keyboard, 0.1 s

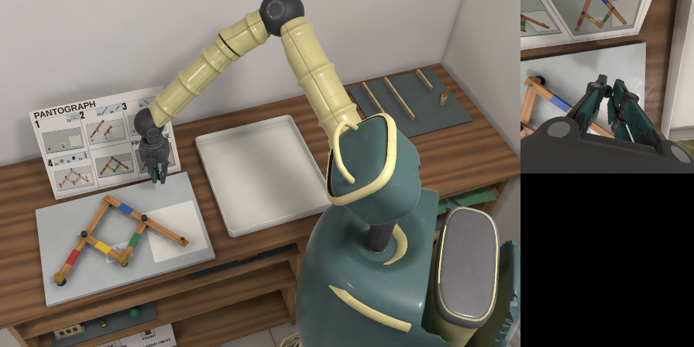R -304 1382 1110, 0 100 0, 100 0 -10, 14. Base. Camera 1497, 1 78 63, 100 -1 0

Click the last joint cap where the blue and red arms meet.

> a15 f1 s2 q2 x5
